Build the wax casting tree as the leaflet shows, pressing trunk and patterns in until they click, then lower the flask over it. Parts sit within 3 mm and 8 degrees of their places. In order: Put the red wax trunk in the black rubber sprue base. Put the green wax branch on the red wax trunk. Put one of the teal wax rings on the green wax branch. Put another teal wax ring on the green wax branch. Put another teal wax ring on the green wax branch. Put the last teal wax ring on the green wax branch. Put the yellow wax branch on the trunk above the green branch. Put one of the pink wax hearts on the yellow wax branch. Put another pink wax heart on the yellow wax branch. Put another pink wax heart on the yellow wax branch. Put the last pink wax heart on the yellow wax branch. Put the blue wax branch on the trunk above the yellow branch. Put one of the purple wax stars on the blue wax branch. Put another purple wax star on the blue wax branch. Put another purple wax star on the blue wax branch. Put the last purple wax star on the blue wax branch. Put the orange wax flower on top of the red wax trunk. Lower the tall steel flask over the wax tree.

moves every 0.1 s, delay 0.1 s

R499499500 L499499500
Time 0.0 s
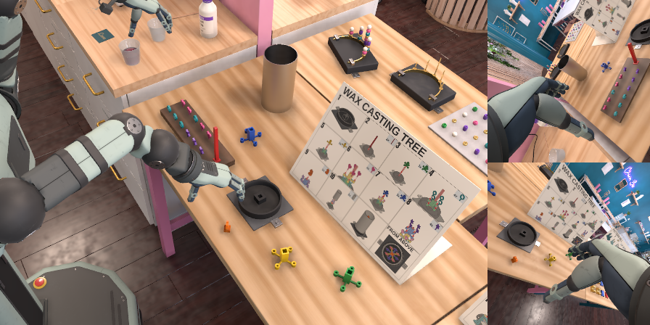C550 R492710407499600500597501523081t513490603i518589604m503590605r489590602e424645351 L445694529501600501403501477081t513510603i518411604m503411605r489410602e387633470

B501498501
B503491504
L499500499 B506483508
B509474512
B513466516
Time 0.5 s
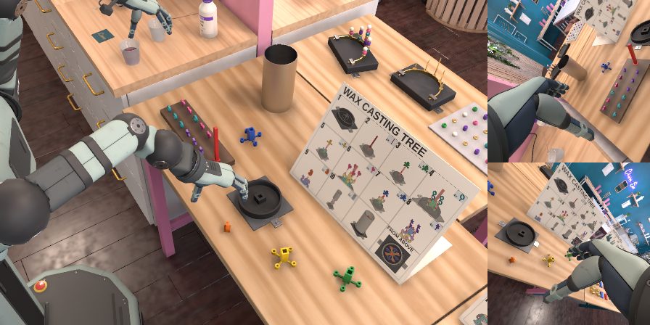C550 R494709406499600499597501525081t513490603i518589604m503590605r489590602e427645349 L445694527501600500403501475081t513510603i518411604m503411605r489410602e389633467

B516458520
B518452522
B519446525
B521442527
B523439529
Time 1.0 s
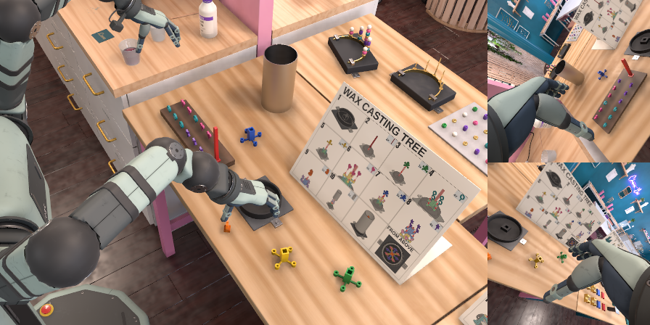C550 R509710396499600500595501532081t513490603i518589604m503590605r489590602e447645334 L452694513500600500405500468081t513510603i518411604m503411605r489410602e399633449

B524437530
B525435531
B525435530
B524436529
B523438529
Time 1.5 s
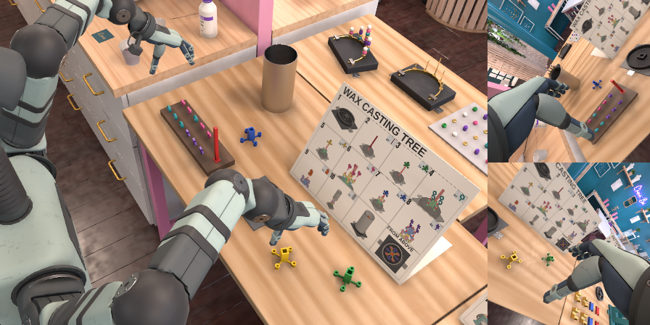C550 R535710383499600500590501543081t513490603i518589604m503590605r489590602e478645316 L464694492500600501410500457081t513510603i518411604m503411605r489410602e418633425

B522443527
B520447525
B517453522
B515459519
B512467516
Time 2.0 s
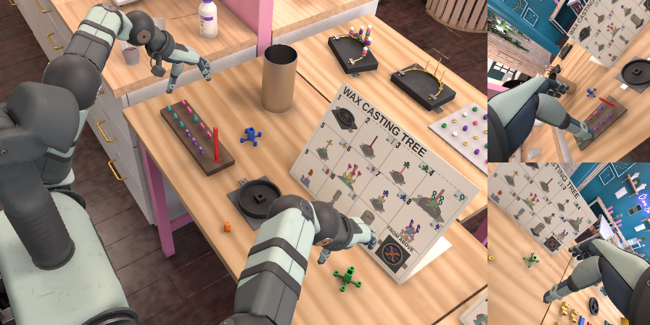C550 R557710375499600500586501551081t513490603i518589604m503590605r489590602e506645302 L475693477500600501414500448081t513510603i518411604m503411605r489410602e436633405

B509475512
B506483508
B503491504
R497499501
hold
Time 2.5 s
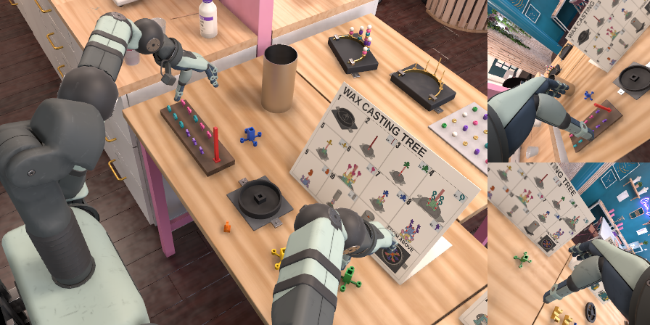C550 R564710373499600500584501554081t513490603i518589604m503590605r489590602e518644298 L479693472500600501416500446081t513510603i518411604m503411605r489410602e444633398

hold
hold
hold
R500501499 L500501499
R499506500e501507501 L499506499e501507501
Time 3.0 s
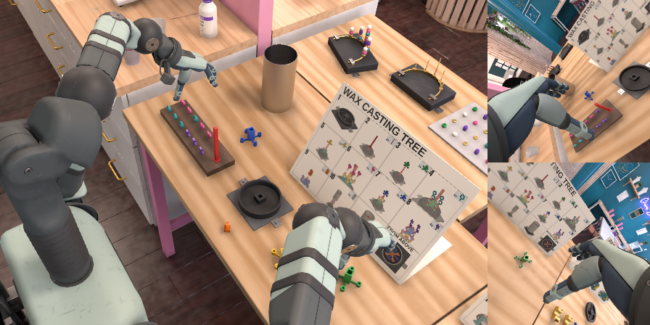C550 R563710373499600500584501554081t513490603i518589604m503590605r489590602e518645298 L479694472500600501416501446081t513510603i518411604m503411605r489410602e444633398

R498512500e500514501 L498513500e500514501
R498516500e500518501 L498517500e500519501
R499513500e500515501 L499514500e500516501
R499507499 Le501509501
hold
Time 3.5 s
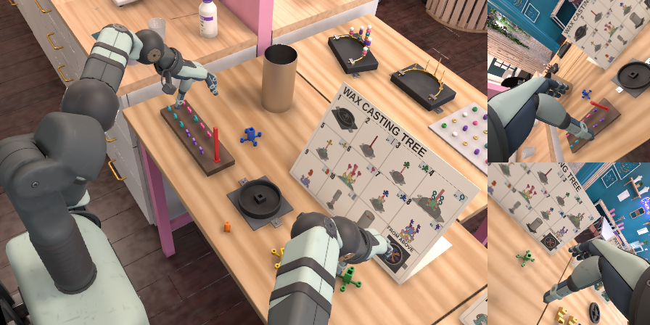C550 R563717374499600499584501554081t513490603i518589604m503590605r489590602e518651298 L479701472500600501416500446081t513510603i518411604m503411605r489410602e444640398

L498499499
hold
hold
R499503504502499501500t500501500i500499500m500499500r500499500 L499503502497500498500t500499500i500501500m500501500r500502500
R498506510505497502500t500504501i500496501m500495500r500495500 L499505504494500496500t500496501i500504501m500505500r500505500
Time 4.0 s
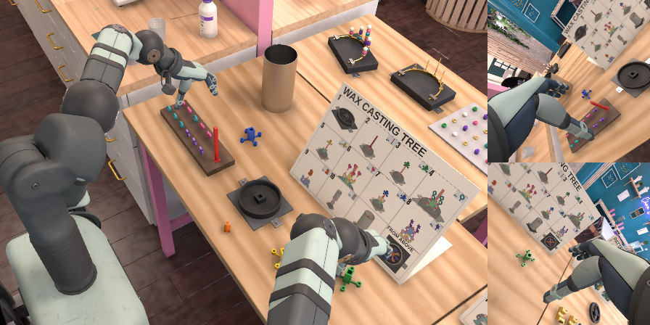C550 R563717374499600500584501554081t513490603i518589604m503590605r489590602e518652298 L478700472500600500416501446081t513510603i518411604m503411605r489410602e444640398

R496512518509495504500t500508501i500493501m500492500r500492500 L498509507490500494500t500492501i500507501m500508500r500508500
R495517524512493506500t500510501i500490501m500490500r500490500 L498512509487500491500t500490501i500510501m500510500r500509500
R494520527514492507500t500511500i500489500m500489500r500490500 L498514510485500490500t500489500i500511500m500511500r500510500
R495520528514492507500t500511500i500490500m500489500r500490500 L498514511485500489500t500489500i500510500m500511500r500511500
R495520528515492507500t500511500i500490500m500489500r500489500 L498514511485500489500t500489500i500510500m500511500r500511500
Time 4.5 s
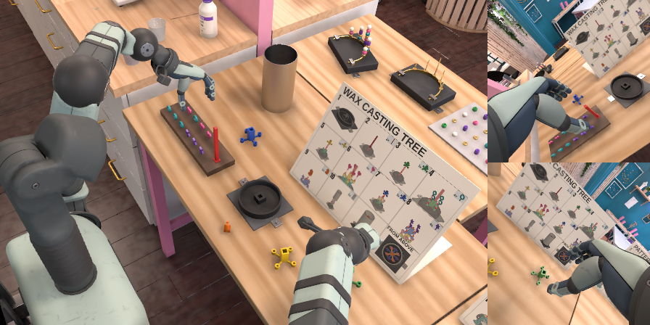C550 R561725386488598518577497563060t513503605i518575606m503576605r490577602e525659297 L479706476514597478416500446060t513497605i518425605m503424605r490423602e437639413

R494520528515491508500t500511500i500490500m500489500r500489500 L498515510484500489500t500489500i500510500m500511500r500511500
R495521527515491508500t500511500i500489500m500489500r500489500 L498515509484500489500t500489500i500511500m500511500r500511500
R495521528515492507500t500504500i500498500m500499500r500495500 L498515510484500490500t500496500i500502500m500501500r500505500
R495521528515492507500t501516497i500492498m500496499r500496500 L498515510485500490500t501484497i500508499m500504499r500504500
R495522528515492507500t500499500i500497500m500497500 L498515510485500489500t500501500i500503500m500503500
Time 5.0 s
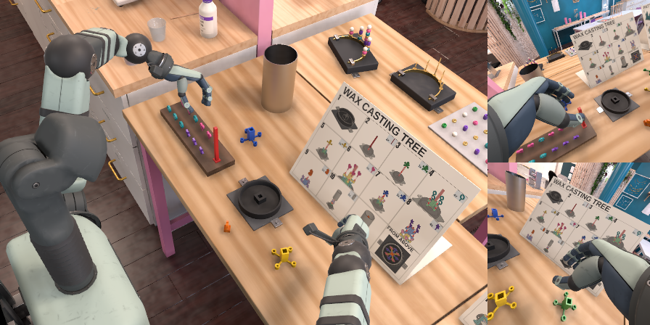C550 R558736402471587540567489573034t513517605i518563606m503564605r490562602e536673299 L479714481532581451416500446034t513483605i518437606m503436605r490438602e425647437

R495521528515492507500t499500500 L499515509484500489500t499500500
R495521528515492507500t500509498i500495499m500497499r500499500 L499516509484500490500t500491498i500506498m500503499
R495522528515491508500t500499500i500501500m500499500 L499516509484500490500t500501500i500499500m500501500e473539533
R495522529515491508500i500501500 L499515508484500489500i500498500e472543530
R495521528515492507500 L499515508484499489500t500506501e473547527
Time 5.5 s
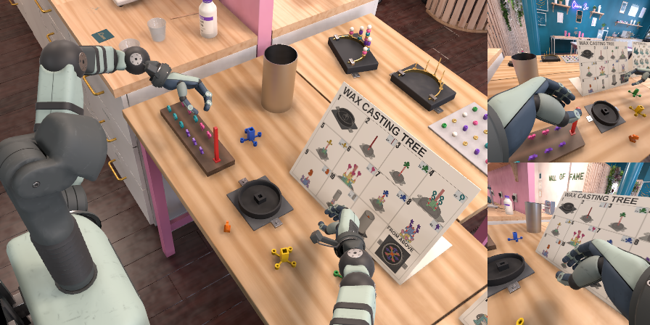C550 R555748419452568555558477578023t513523604i518558605m503559605r490560602e543693308 L479722486545556430416500446023t513477604i518442605m503441605r490440602e413664456

R495520526514493506500i500501500 L499516508485499489500e476550523
R496515519510495505500t500499500 L500515508485500489500
R497509511507497504500 L500514507485500490500
R499504504 L499513506486500491500
L499510504488500492500
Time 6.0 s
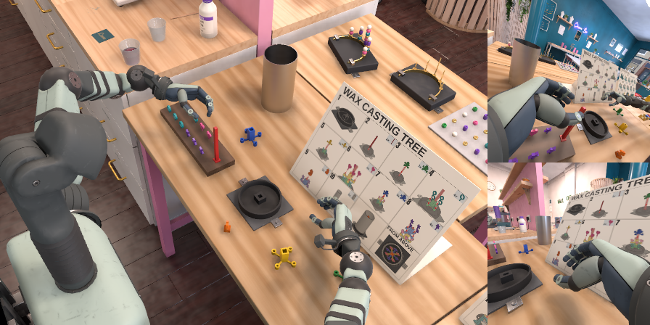C550 R553755430441553561552467579028t513519604i518560605m503559605r490560602e543712321 L480729491552527419416501446028t513481604i518440605m503441605r490440602e401690468

L500509503490499493500
L502509501490499493500
L503510498490500493500e504537500
L504511493494500495500e500523499
R499499499 L506509489e497505500
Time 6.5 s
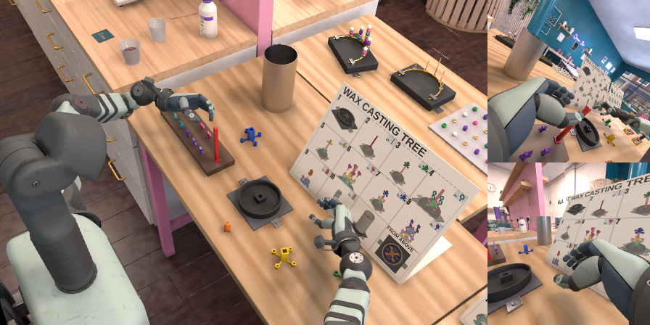C550 R553756430441552561552467579028t513519604i518560605m503559605r490560602e543713321 L480736493554501416416501446028t513481604i518440605m503441605r490440602e401712469

L506503490
L502500494500500500500
hold
hold
hold
L500498498
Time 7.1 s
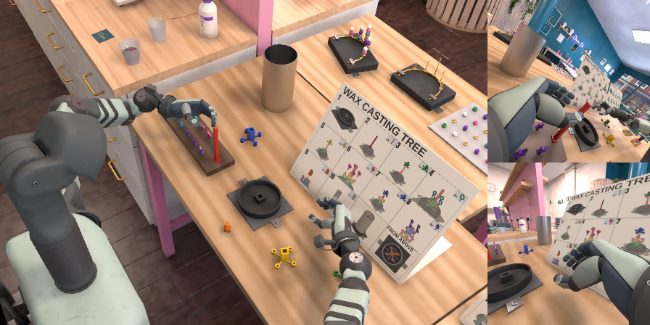C550 R553756430440552561552467579028t513519604i518560605m503559605r490560602e543713322 L482738490554500416416501446028t513481604i518440605m503441605r490440602e400713469

hold
hold
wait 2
L500498497
R499498497 L499497496
L499497496
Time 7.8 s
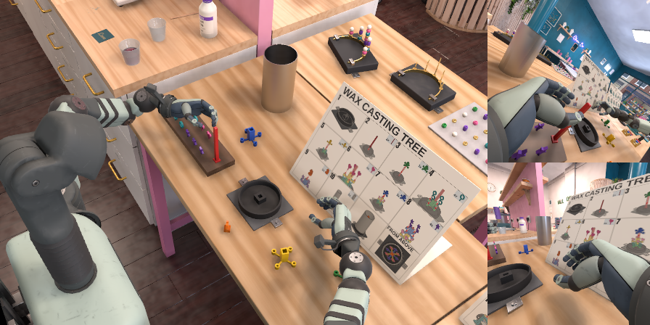C550 R553756430440552561552467579028t513519604i518560605m503559605r490560602e543713322 L482737490554500416416501446028t513481604i518440605m503441605r490440602e400713469

hold
hold
L504503495
L508506491
L511508487
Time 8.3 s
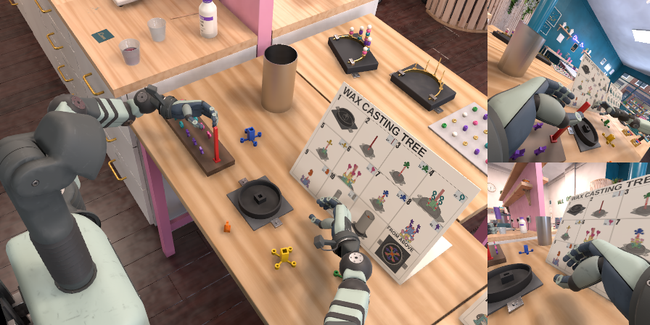C550 R553755430441552561552467579028t513519604i518560605m503559605r490560602e543713321 L483738489554500416416501446028t513481604i518440605m503441605r490440602e399712469

L512507484
L510505484
L507502487
L504500492
hold
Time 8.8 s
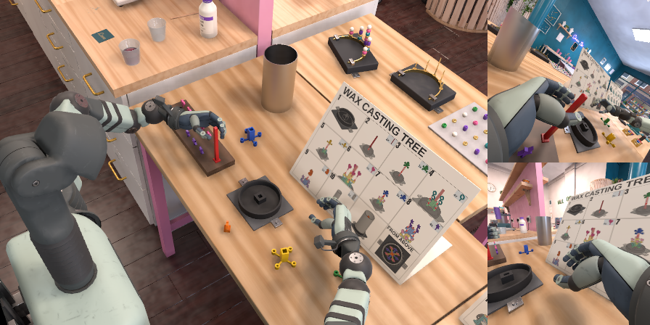C550 R553755430440552561552467579028t513519604i518560605m503559605r490560602e543713321 L488741483554500416416501446028t513481604i518440605m503441605r490440602e401710469

hold
Lt500498500i500501500m500502500r500502500
Lt500495500i500504500m500505500r500505500
Lm500505500r500505500
Lt500496500i500504500m500505500r500505500
Lt500497500i500504500m500505500r500505500
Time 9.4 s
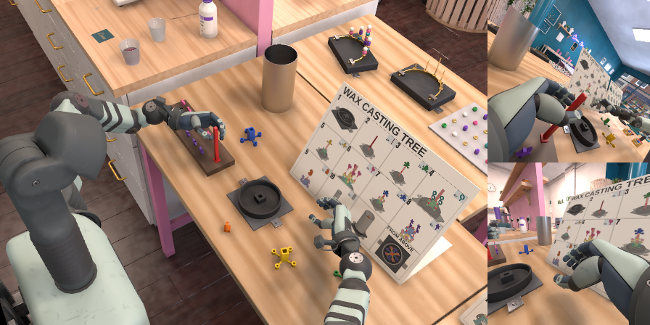C550 R553755430441552561552467579028t513519604i518560605m503559605r490560602e543713321 L489742482554500416416501446019t513477604i518444605m504445605r490444602e401710469

Lt500497500i500504500m500505500r500505500
Lt500497500i500504500m500505500r500505500
Lt500496500i500504500m500505500r500505500
Lt500496500i500504500m500505500r500505500
Lt500496500i500504500r500505500
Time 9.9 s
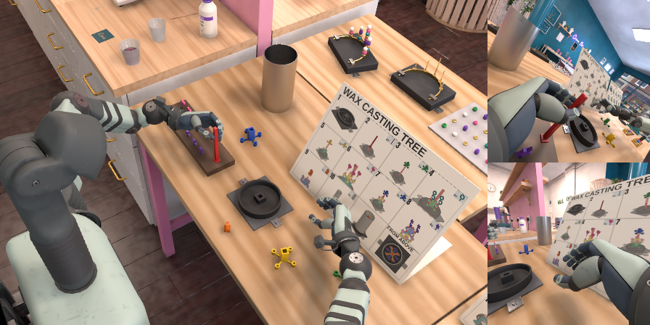C550 R553755430441552561552467579028t513519604i518560605m503559605r490560602e543713321 L489742482554500416416501446009t513472604i518450605m503453606r490452602e401710469

Lt500501500i500505500m500500499r500505500
Li500505500r500500499
Li500505500
Lt500494499i500501500m500502500r500502499
Lt500488497i500503498m500503499r500501500
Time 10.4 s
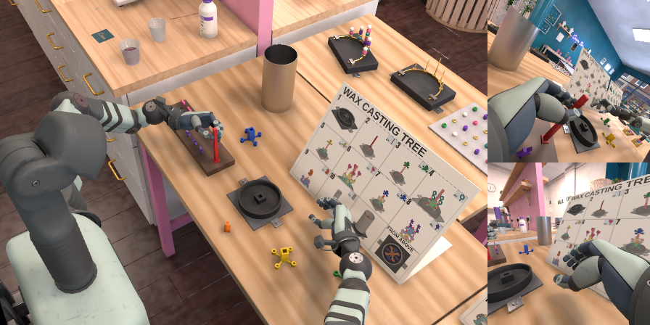C550 R553755430441552561552467579028t513519604i518560605m503559605r490560602e543713321 L489742482554500416416501446008t513474605i518455606m503453605r489454602e401710469

Lt501484495i499505497m500504499
Li499507496r501503499
Lm500504499
L499498498i500508497m500505498
L500491497
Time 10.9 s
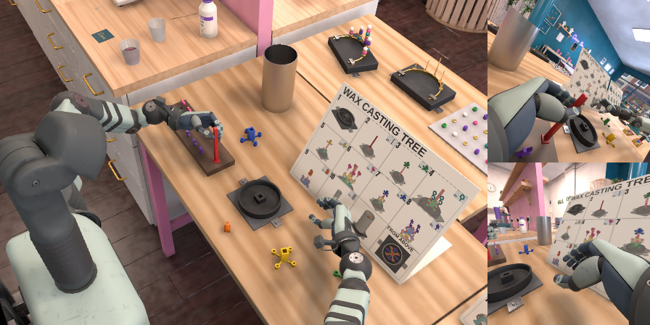C550 R553755430441552561552467579028t513519604i518560605m503559605r490560602e543713321 L489742482554500416416501446005t513471604i517454605m503454605r490454602e401710469

L502483495
L509479486501500499500
L518480474
L528485465501500499500
L534491460502500498500
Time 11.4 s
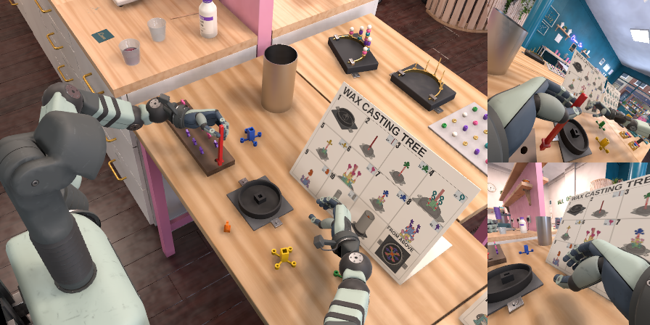C550 R553755430441552561552467579028t513519604i518560605m503559605r490560602e543713321 L494733475554500416416503446004t513472605i518454605m503455605r490456602e399703469

L536496459
L536497460501499498500
L535497462501499498500
L533497466502500498500
L523501476
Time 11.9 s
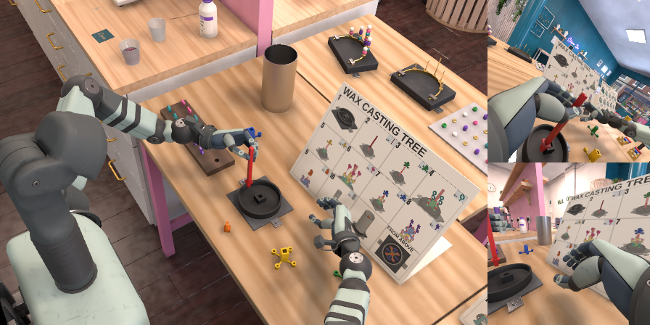C550 R553755430440552561552467579028t513519604i518560605m503559605r490560602e543713321 L513731455554500416416507446004t514472605i518454605m503455605r490456602e411698470

L512504486
L504503494
hold
L499499499
hold
hold
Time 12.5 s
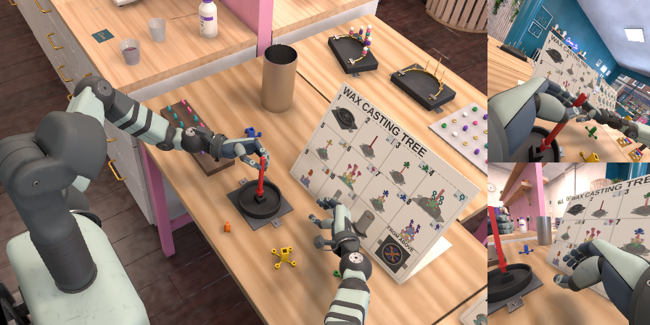C550 R553755430441552561552467579028t513519604i518560605m503559605r490560602e543713321 L519733450554501416416508446004t514472605i518454605m503455605r490456602e418698469

hold
hold
L499500500
Lt499487496m501504498
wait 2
L499500499501498499500
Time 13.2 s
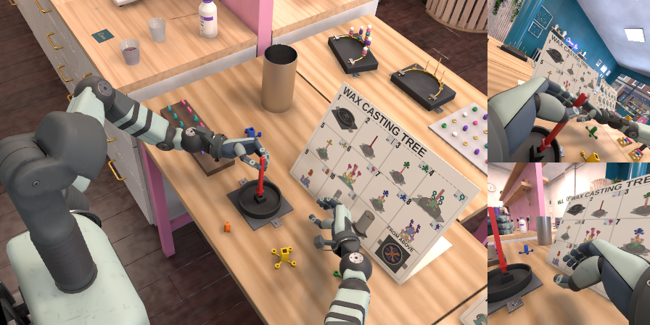C550 R553755430441552561552467579028t513519604i518560605m503559605r490560602e543713321 L519733450554501416416508446004t513472605i518454605m503455605r490456602e418698470

L499501499501497499500
L499503499501497499500
L499505499501498499500
L499507499
L500508499
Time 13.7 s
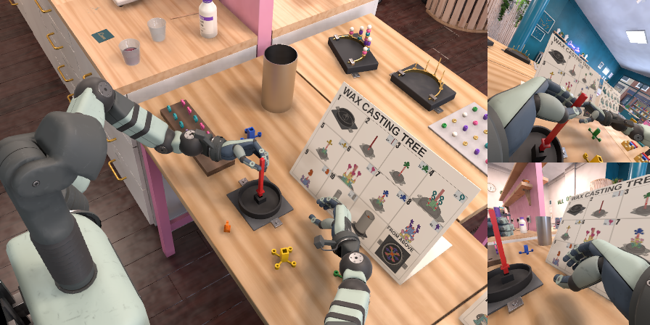C550 R553755430441552561552467579028t513519604i518560605m503559605r490560602e543713321 L519735450558501418419511443004t513472605i518454605m504455605r490456602e418700470

L500508498
L499506498t499488496i499507497m500503498
L499504499
hold
hold
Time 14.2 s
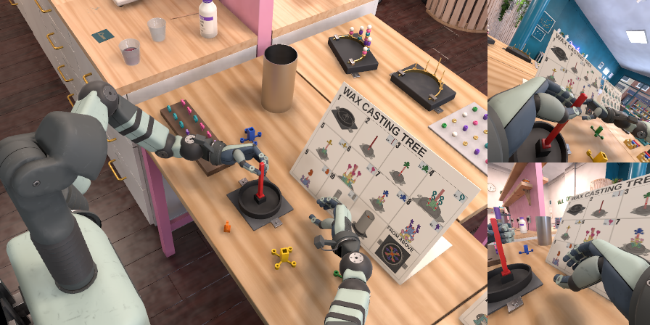C550 R553755430441552561552467579028t513519604i518560605m503559605r490560602e543713321 L519739450558501418419511443005t513472605i518454605m503455605r490456602e420702470

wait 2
L499501499t500482493i499510496m500505498r500502499
L499502499t501475490i499514494m500507497r500503498
Lt501475489
Li499515493m501508496
L499502499
hold
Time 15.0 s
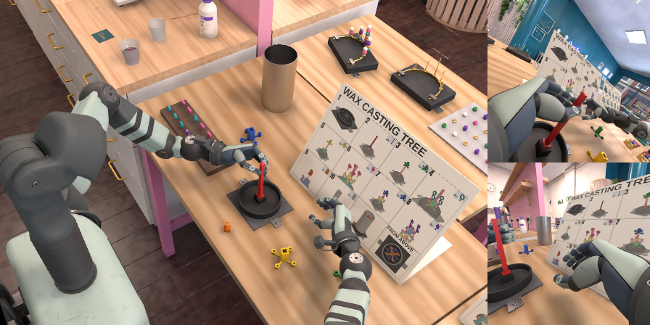C550 R553755430441552561552467579028t513519604i518560605m503559605r490560602e543713321 L519739450558501418419511443003t514470604i518454605m503455605r490456601e420702470

hold
L499503498
L500504498
L499507498
L499511499
L499514499t498476490
L499516499
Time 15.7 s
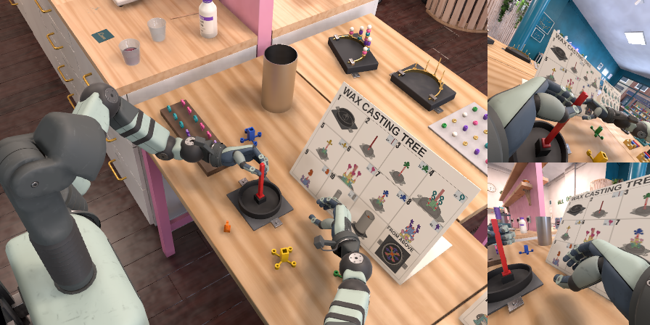C550 R553755430441552562552467578028t513519604i518560605m503559605r490560602e543713321 L519739450558500418419512443003t515470604i519454605m503455605r490456601e421704470

R500500500500499500500 L499515499t500475489i498514494m500507497r500502500
hold
L499506499
L499498499
L500493499r501504498
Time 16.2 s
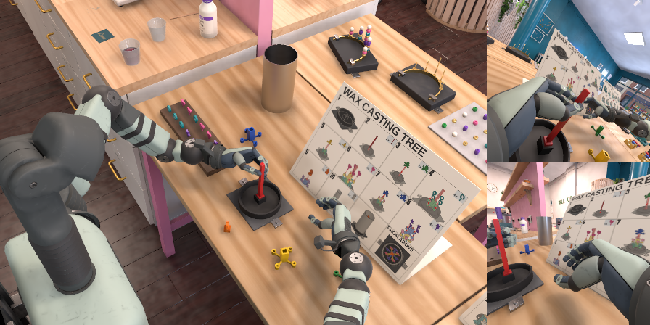C550 R553755430440552561552467579028t513519604i518560605m503559605r490560602e543713322 L519741450558500418419512443003t521469604i521453606m503455605r489456602e422705470

L500490499
hold
L500492498
Lt501475488i496513494r500503499
L499493498
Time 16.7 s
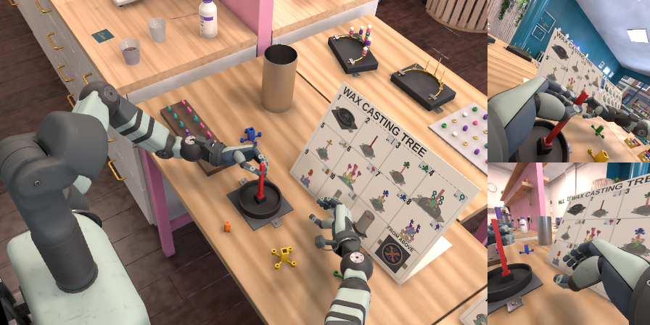C550 R553755430440552561552467579028t513519604i518560605m503559605r490560602e543713321 L519740450558501418419510443003t517470605i520454606m502455605r490456602e420702470

hold
Lt505474488
hold
hold
L500498498
L500500498t505480491i502511495m501505497r501502499
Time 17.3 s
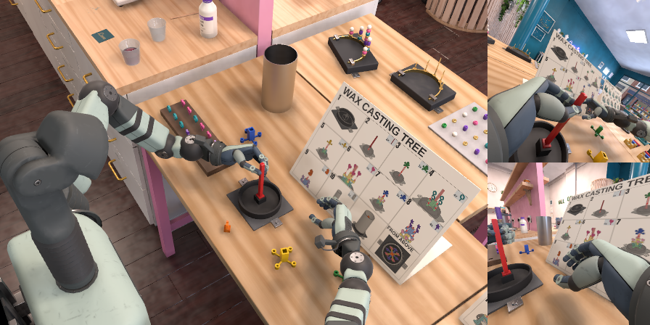C550 R553755430440552561552467579028t513519604i518560605m503559605r490560602e543713321 L519739450558501418419511443003t515470605i515454605m502455605r489456602e420702470

Lt502493498i501504499m500502499r500501500
Lt499500500i499500500m500499500r500499500
Lt499500500i499499500
Lt500500499i499499500m500499500r500498500
Li500499500m500499500
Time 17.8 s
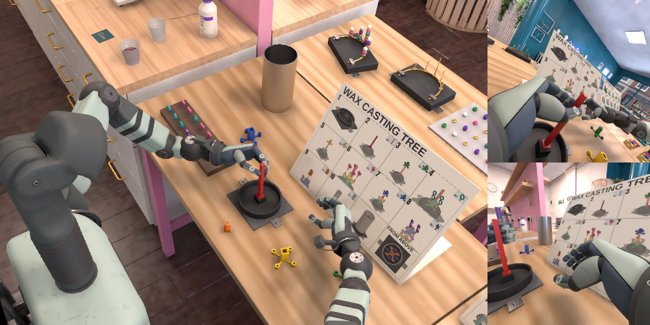C550 R553755430440552561552467579028t513519604i518560605m503559605r490560602e543713321 L519739450558501418419511443007t514473605i515453605m502454606r489455602e420702470

Lt501502500i499497500m500497500r500497500
Lt500506500i500493500m500492500r500492500
Lt499507500i502493500m501491500r500492500
Lt499503500m501494500r500493500
Lt499500500i502498500
Li502499500
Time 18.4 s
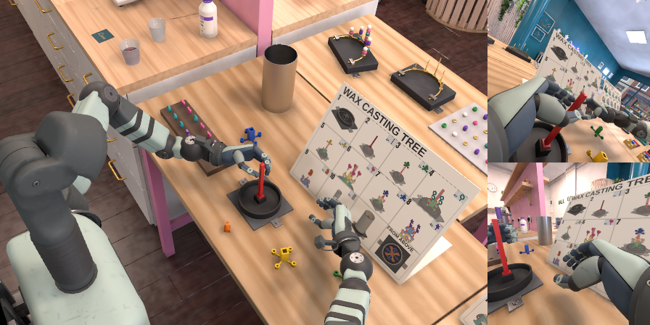C550 R553755430440552561552467579028t513519604i518560605m503559605r490560602e543713321 L519739450558501418419511443021t513479604i516445605m503445605r489446602e420702470

L498499500t499500500i501498500m500499500r501498500
L494499506t500504500i501495500m500495500r501495500
L490499512t500507500i500492500m500492500r500492500
L488499514t500508500i500492500m500492500r500492500
L489499514t500506500
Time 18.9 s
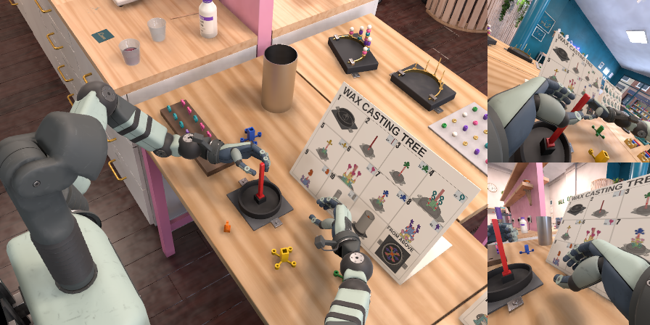C550 R553755430440552561552467579028t513519604i518560605m503559605r490560602e543713321 L517739452558501418419511443026t513480605i518441605m503441605r490441602e418702470

L493499508
L497499502r500499500
hold
hold
hold
Lt500503501i500496501m500503498r500501500
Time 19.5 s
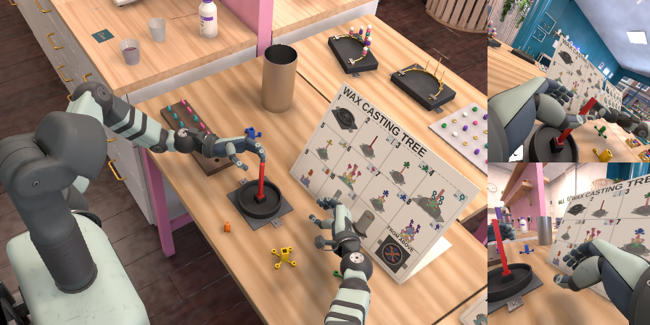C550 R553755430440552561552467579028t513519604i518560605m503559605r490560602e543713321 L514739457558501418419511443040t513487605i517435605m503435606r490434602e416703470

Lt500510501i498488501m501515490r500512495
Lt500517500i497482500m501526474r501528480
Lt500519498i496482497m501522467r502529464
Lm501512470r502518464
Lt500507498m501504486r501505475
